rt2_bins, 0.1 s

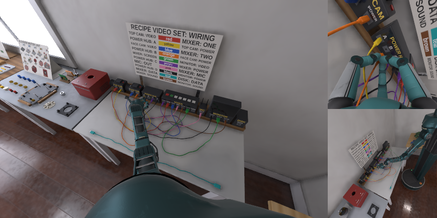R 747 -81 77, 70 -57 -43, -38 -81 45, 1, tips 0 -13 152, 0 0 146, -11 7 152. Base. Head -18 50. Camera 104 -23 734, 61 -20 -76, -30 -95 0

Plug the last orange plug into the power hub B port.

0 129 127 128 128 128 128 229 128 128 128 128 128 128 128 128 128 128 128 128 128 128
